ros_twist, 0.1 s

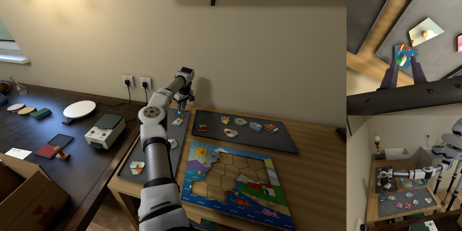R 945 90 67, 8 9 -99, -75 66 0, 27. Base. Camera 255 15 561, 77 14 -62, 18 -98 0

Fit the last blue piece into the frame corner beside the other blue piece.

twist: {linear: {x: 0.011, y: 0.010, z: -0.003}, angular: {x: 0.00, y: 0.00, z: 0.00}}
gripper: {position: 0.027}
cmd_vel: {linear: {x: 0.000, y: 0.000}, angular: {z: 0.00}}
